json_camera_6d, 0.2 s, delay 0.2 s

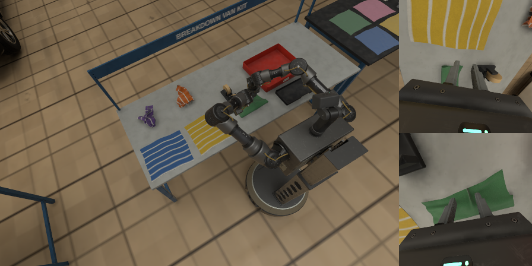R 389 -262 1614, 9 44 89, 89 -44 13, 44. L 227 -162 1474, -10 13 99, -49 -87 6, 28. Base. Camera 1407, -9 -45 -89
{"right": {"position": [0.389, -0.262, 1.614], "rotation": [-0.449, -0.783, 0.431, 0.889, -0.439, 0.130], "gripper": 0.044}, "left": {"position": [0.227, -0.162, 1.474], "rotation": [-0.867, 0.475, -0.153, -0.488, -0.870, 0.065], "gripper": 0.028}, "base": [0.000, 0.000, 0.000]}

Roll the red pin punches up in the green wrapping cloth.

{"right": {"position": [0.391, -0.244, 1.602], "rotation": [-0.449, -0.782, 0.433, 0.889, -0.439, 0.130], "gripper": 0.044}, "left": {"position": [0.227, -0.162, 1.474], "rotation": [-0.867, 0.475, -0.153, -0.488, -0.870, 0.065], "gripper": 0.028}, "base": [0.000, 0.000, 0.000]}
